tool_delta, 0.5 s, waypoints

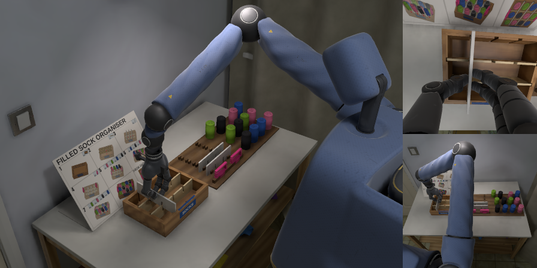R -167 1066 1187, -2 100 6, 59 -3 81, 1, tips 0 -12 176, 15 11 178, -15 11 178. Base. Camera 1960, 0 56 83, 100 0 0

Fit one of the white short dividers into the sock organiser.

R502499536500494500499t500513494i500490496m500490496 B500500500
